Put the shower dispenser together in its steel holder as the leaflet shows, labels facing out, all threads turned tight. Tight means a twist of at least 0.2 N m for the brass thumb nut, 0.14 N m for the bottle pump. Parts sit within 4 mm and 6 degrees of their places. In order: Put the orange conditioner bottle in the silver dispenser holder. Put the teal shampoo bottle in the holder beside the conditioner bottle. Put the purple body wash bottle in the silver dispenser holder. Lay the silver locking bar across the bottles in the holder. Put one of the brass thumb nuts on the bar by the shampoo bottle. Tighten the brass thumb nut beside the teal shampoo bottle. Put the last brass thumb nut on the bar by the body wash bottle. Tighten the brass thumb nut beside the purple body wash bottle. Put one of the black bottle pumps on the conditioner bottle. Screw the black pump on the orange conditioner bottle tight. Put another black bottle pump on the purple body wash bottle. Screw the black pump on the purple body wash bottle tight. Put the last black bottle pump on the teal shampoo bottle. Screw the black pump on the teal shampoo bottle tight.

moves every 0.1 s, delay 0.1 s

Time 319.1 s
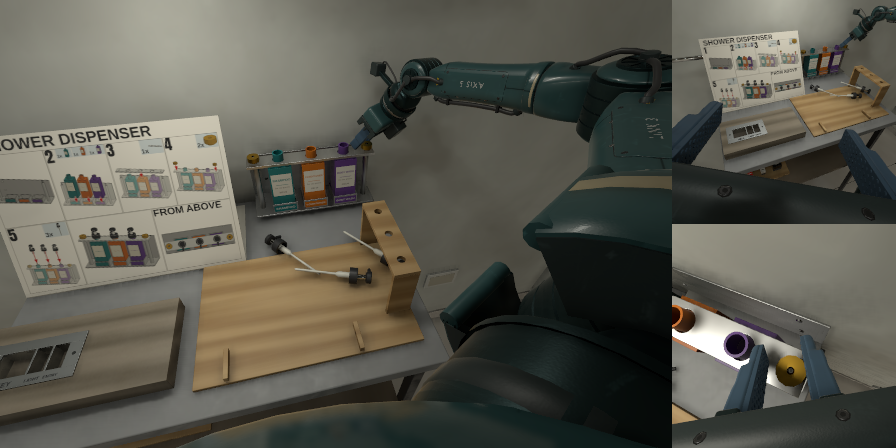C544 R514595415456581539566500575032e583537334 L402534220515532593596517479110e422578135 E460544

R511498500
R493501516
R480502521
R479503516
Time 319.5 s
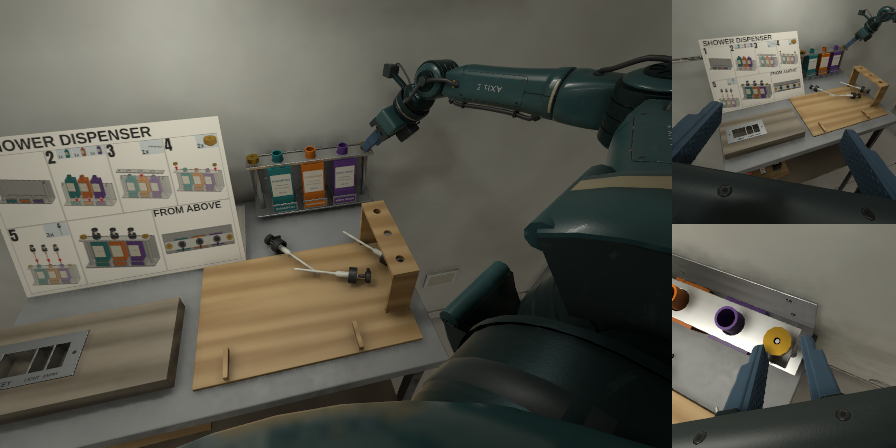C544 R518595414456581538566501575031e586537333 L402534221515532594596517479110e421578136 E460544

R487505504
R506501486
R521497479
R521500485
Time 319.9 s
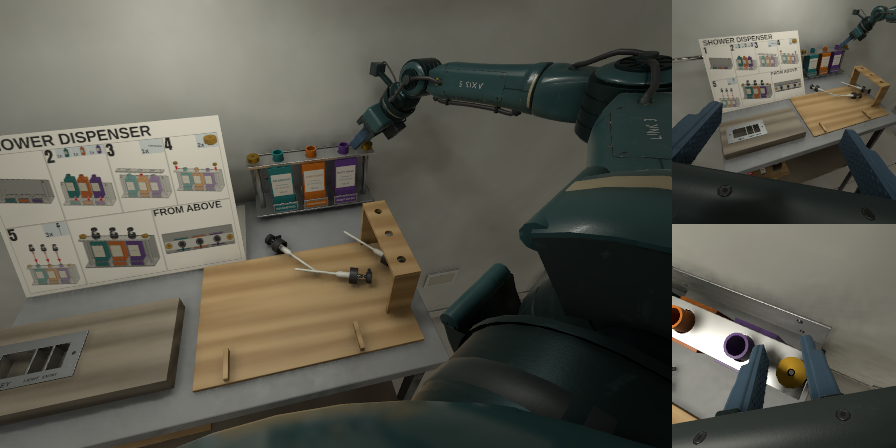C544 R514595415456581539566500575032e583537334 L402534221515532593596517479110e422578135 E460544

R511498500
R493500516
R480501521e473494518
R479503517e479494513
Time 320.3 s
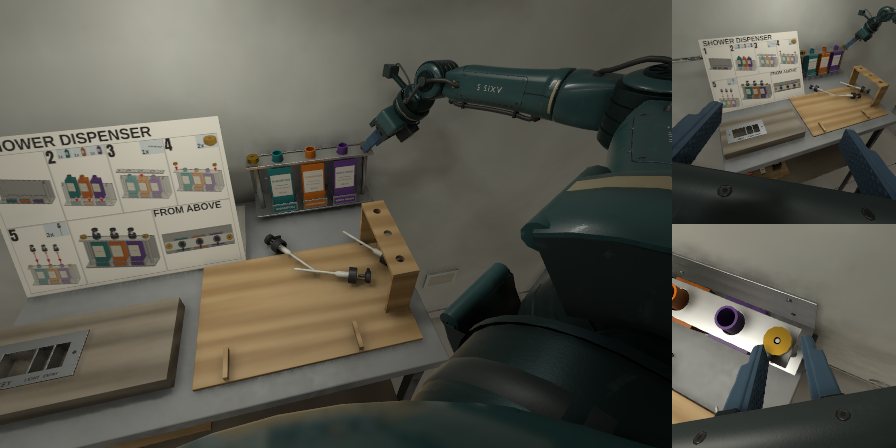C544 R518595414456581538566501575032e586538333 L402534221515532594596517479110e421578136 E460544

R486506505
R506501486
R521497478
R523501483
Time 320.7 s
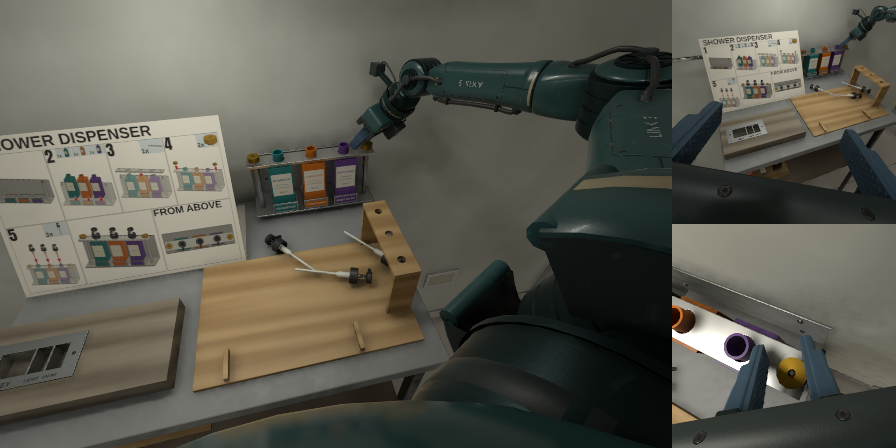C544 R514595416455580540566500575032e583536334 L402534221515532593596517479110e422578135 E460544

R512498500
R494499515
R480501521
R479503517
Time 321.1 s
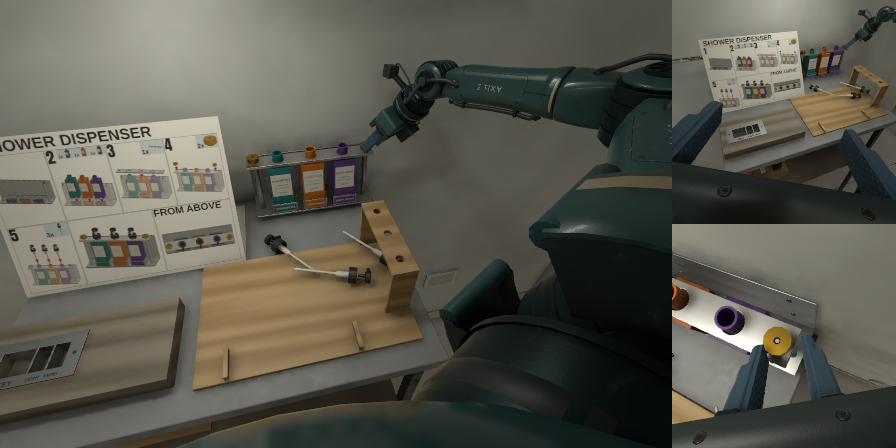C544 R518595414456581538566501575032e585537333 L402534221515532594596517479110e421578136 E460544

R484506507
R504503488
R517497480
R514500487
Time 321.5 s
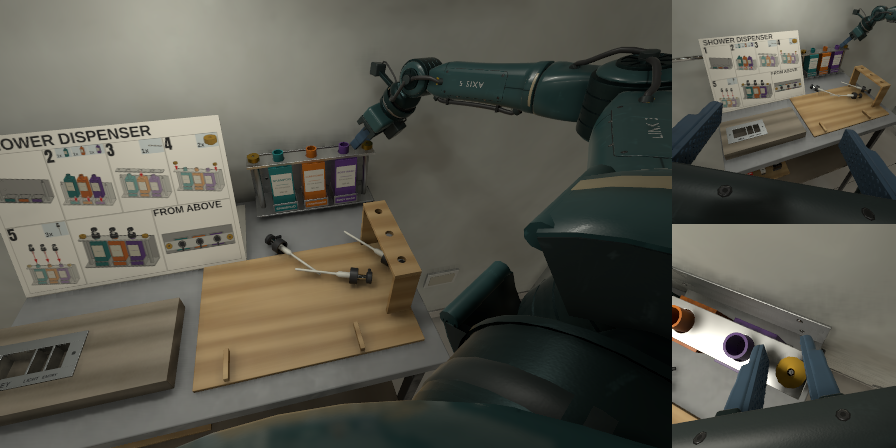C544 R514595415456581539566500575032e583536334 L402534221515532593596517479110e422578135 E460544

R503500500
R498500506
R497500506
hold
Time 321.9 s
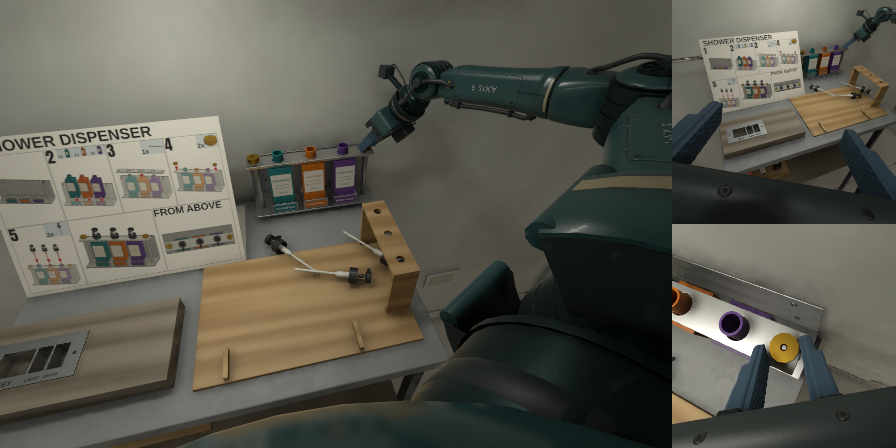C544 R517595414456581539566500575030e585537333 L402534221515532593596517479110e421578135 E460544

hold
hold
R500500500500500500470
hold
hold
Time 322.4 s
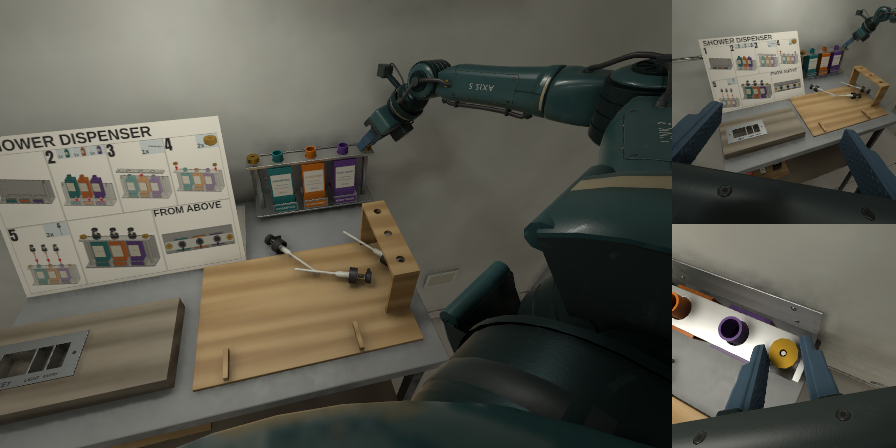C544 R517595414456581539566500575027e585537333 L402534221515532593596517479110e421578135 E460544

hold
hold
hold
R501500501500506500500
R501500501500511500500
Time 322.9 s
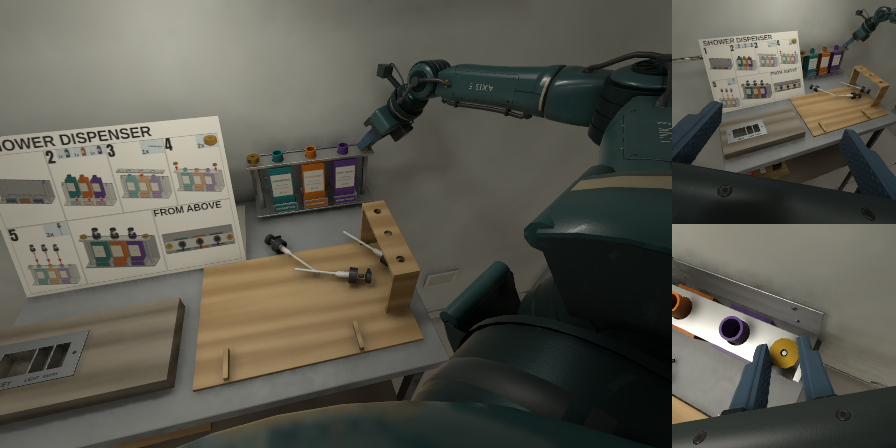C544 R516595414457581539567500574025e585537333 L402534221515532593596517479110e421578135 E460544

R501500501500513500500
R500500501500513500500
R501501501500513500500e498495500
R500501501500513501500
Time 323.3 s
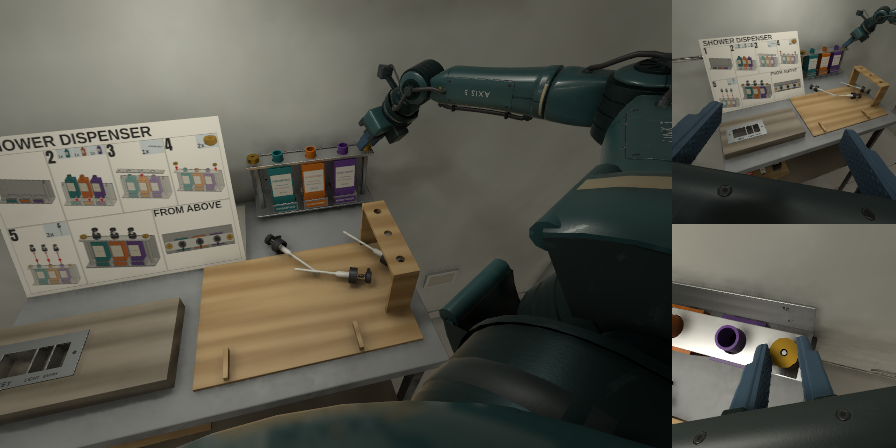C544 R517595415465581547580499560025e585537333 L402534221515532593596517479110e421578136 E460544

R500500500500499500500
hold
hold
hold
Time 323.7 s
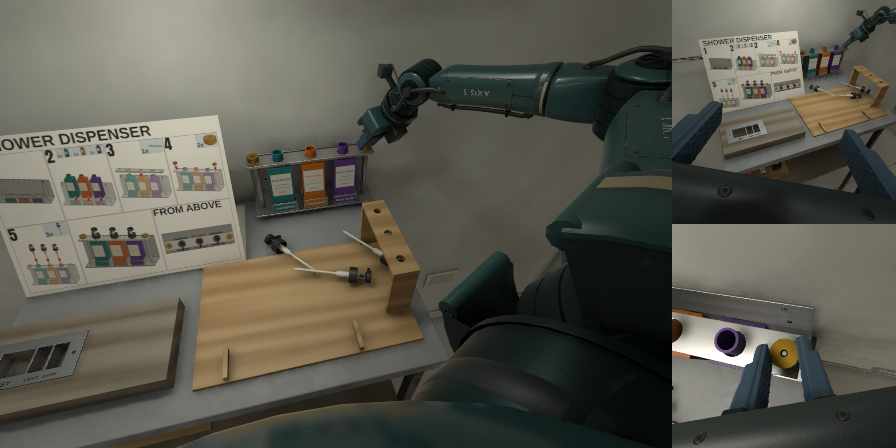C544 R517595415465581548580499559024e585535333 L402534221515532593596517479110e421578135 E460544

hold
R500500500500504500500
R500501500500508500500
R500501500499510500500
R501501500499510500500
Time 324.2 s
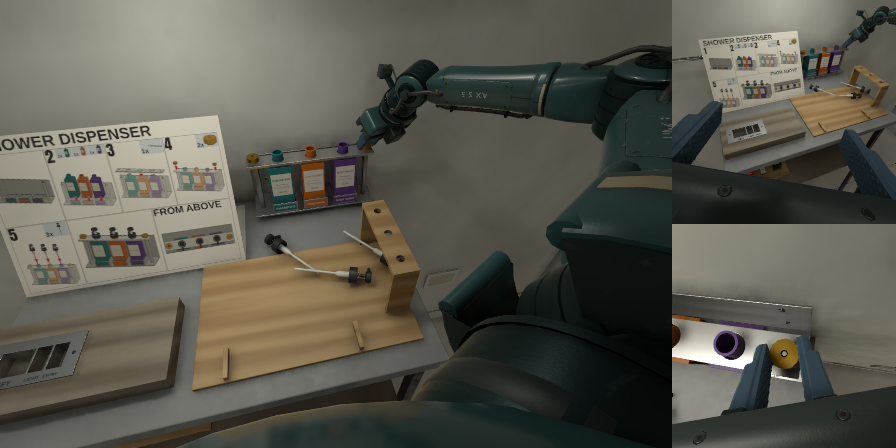C544 R517595415469581550584499554025e585535333 L402534221515532593596517479110e421578135 E460544

hold
R500500500
hold
hold
R500500500500501500513
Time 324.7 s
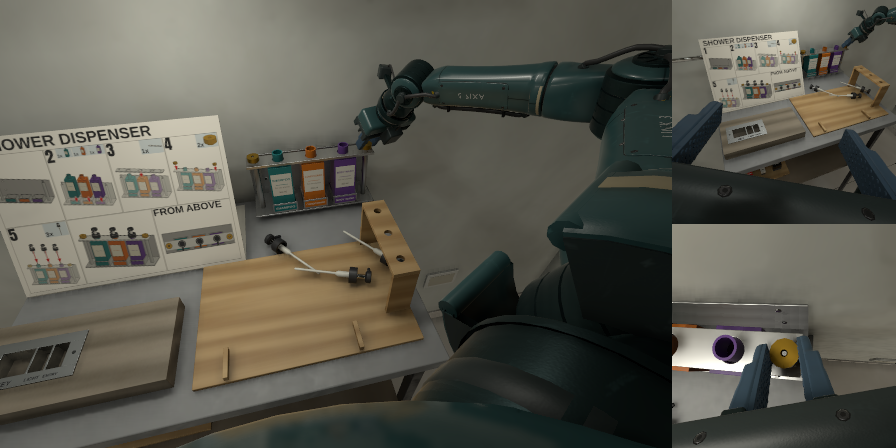C544 R517595415472581552587499549025e584535334 L402534221515532593596517479110e421578135 E460544

hold
hold
hold
hold
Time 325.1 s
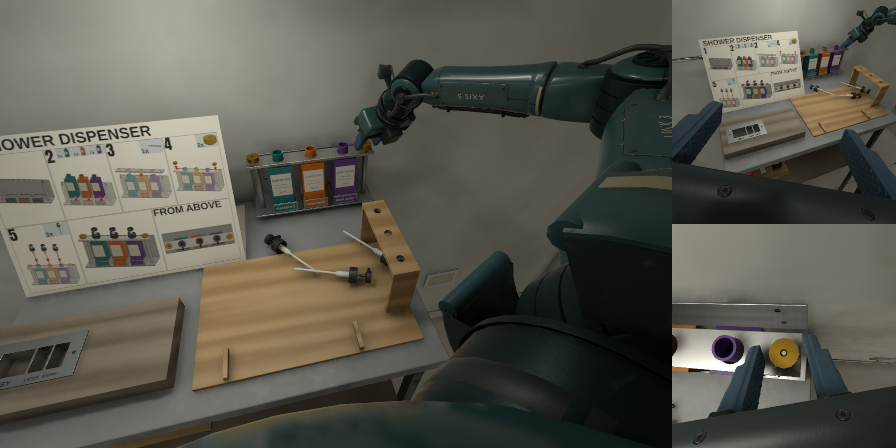C544 R517595415473581552588499548038e584535334 L402534221515532593596517479110e421578135 E460544

hold
R502494496
R504487491499500500500
R503477482497497499500
R500471473495493497504
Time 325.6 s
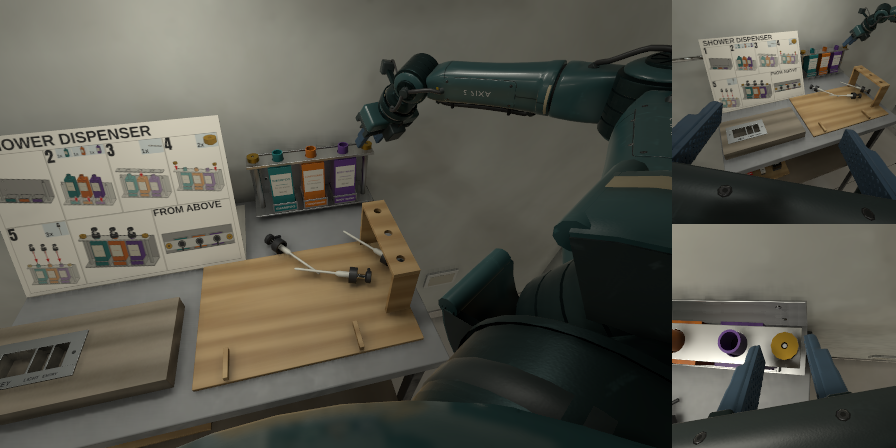C544 R518591412473582551588499548038e586535332 L402534221515532593596517479110e421578135 E460544

R495469465493490495500
R490472459490487493500
R489480456489486492500
R489489455490486491505
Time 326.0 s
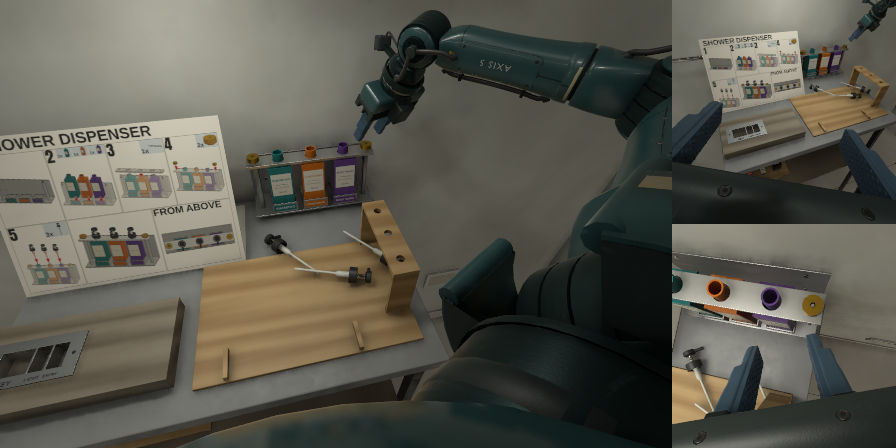C544 R515578396472589537579499561042e590535329 L402534221515532593596517479110e421578135 E460544

R489495453491486490500
R488499450491486490503
R488504450491486490500
R489507452491486490500
